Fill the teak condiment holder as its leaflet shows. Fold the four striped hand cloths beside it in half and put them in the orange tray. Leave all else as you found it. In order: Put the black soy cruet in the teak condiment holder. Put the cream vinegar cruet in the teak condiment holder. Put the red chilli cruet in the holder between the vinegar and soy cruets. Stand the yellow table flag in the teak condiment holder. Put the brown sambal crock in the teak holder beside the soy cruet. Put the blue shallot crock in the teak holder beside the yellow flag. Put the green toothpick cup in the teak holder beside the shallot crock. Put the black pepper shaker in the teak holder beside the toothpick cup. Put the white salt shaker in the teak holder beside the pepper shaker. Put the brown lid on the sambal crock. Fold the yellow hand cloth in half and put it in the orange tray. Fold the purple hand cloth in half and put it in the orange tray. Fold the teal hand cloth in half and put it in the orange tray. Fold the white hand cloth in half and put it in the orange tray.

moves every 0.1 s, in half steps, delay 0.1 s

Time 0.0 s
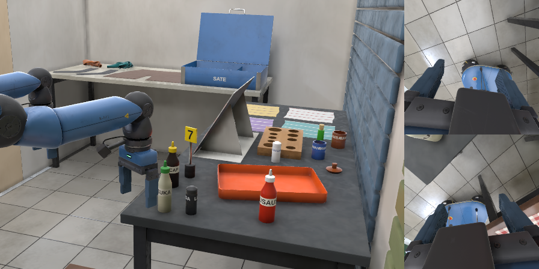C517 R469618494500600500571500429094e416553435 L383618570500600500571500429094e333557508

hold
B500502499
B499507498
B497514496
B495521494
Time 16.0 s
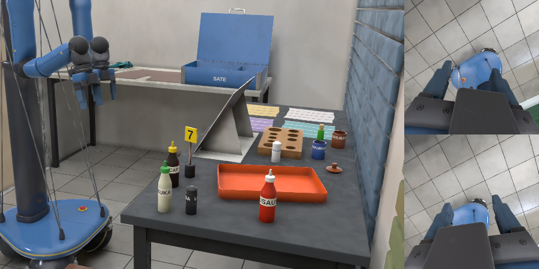C517 R399599650521597488448501414071e322570695 L400602699511598483416500446070e361567778

R482508494 L486496487498504501500
L497498497
hold
hold
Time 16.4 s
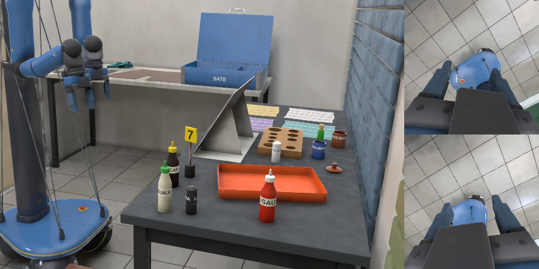C517 R394601649518598489446500416071e320569696 L396602695510598482414500450070e361567776

R500498500
R500488500e502490499 L500490500e500490500
R500472500e502474499 L501474502e500474500
R500458500e502462499 L501458502e500462500
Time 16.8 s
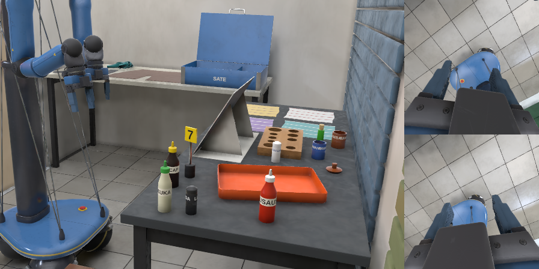C517 R394600649518598488446500416071e320569696 L397601695510598482414500450070e361566776

R500452500e502458499 L501452502e499458498
R500454500e502458499 L500454500e499458498
R500464500e498458501 L500462500e500460500
R500480500e497468503 L500478500e499470502
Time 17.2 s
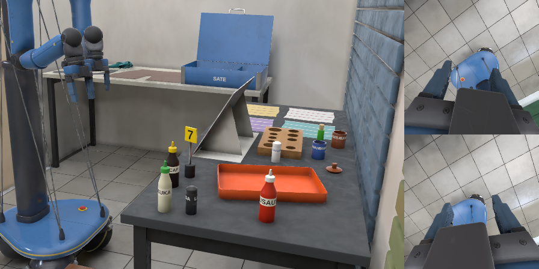C517 R394590648518598488446500416071e320560696 L397591695510598482414500450070e361557776

hold
hold
L500500500
hold
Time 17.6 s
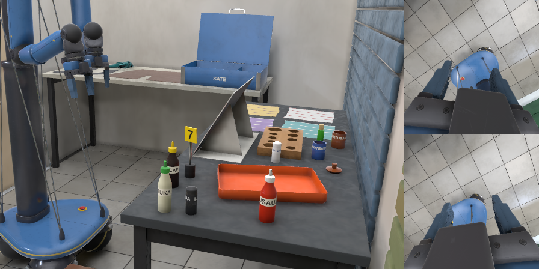C517 R394588648518598488446500416071e320556696 L397588695510598482414500450070e361553776

R500498500
B501499500
B503497500
B506494500
B510492500
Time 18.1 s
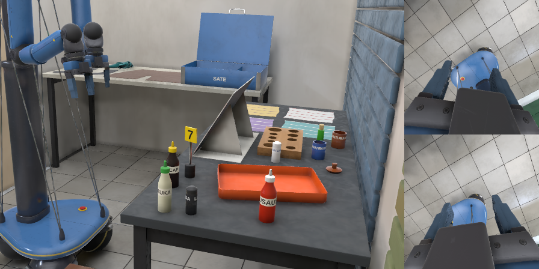C517 R394588648518598488446500416071e320556696 L397588694510598482414500450070e361553775

B513489500
B517486500
B520483500
B522481500
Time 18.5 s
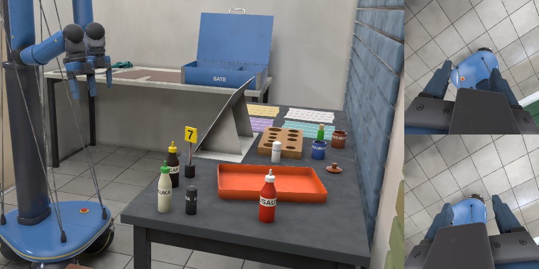C517 R398588642518598488446500416071e324556690 L401588688510598482414500450070e366553769

B525479500
B528477500
B530474500
B532472500
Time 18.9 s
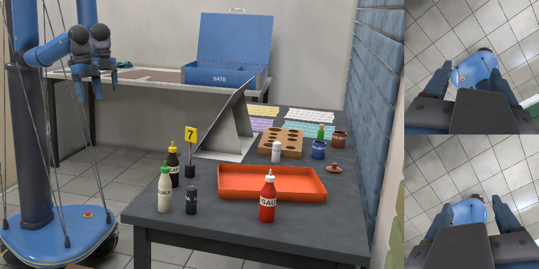C517 R407588630518598488446500416071e333556678 L409588677510598482414500450070e374553758

B534471500
B536470500
B537468500
B539467500
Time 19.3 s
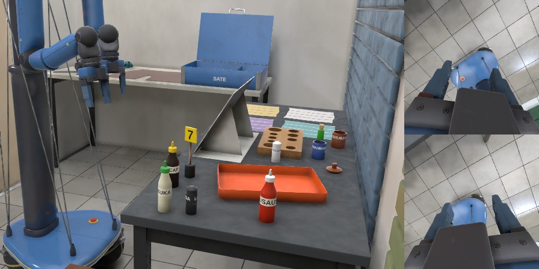C517 R418588614518598488446500416071e344556662 L421588660510598482414500450070e385553741

B540466500
B540466500
B541465500
B541465499
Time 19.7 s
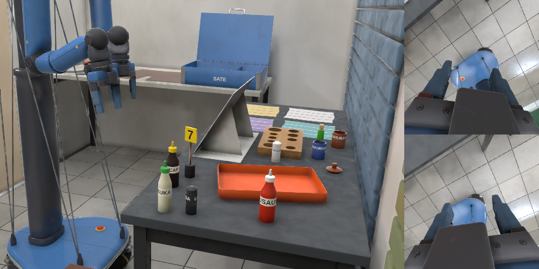C517 R432588595518598488446500416071e358556643 L434588641510598482414500450070e399553722

B541465499
B540466500
B540466501
B539467500
